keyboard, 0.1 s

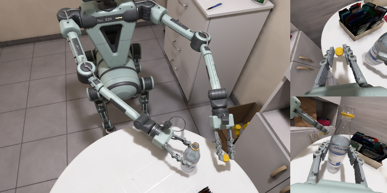R 177 828 352, 81 18 -56, -57 0 -82, 56. L 316 824 355, 11 57 -81, -99 0 -14, 30. Camera 1659, -1 78 62, 100 1 0

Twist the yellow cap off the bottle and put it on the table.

R> x3 L> f18 x30
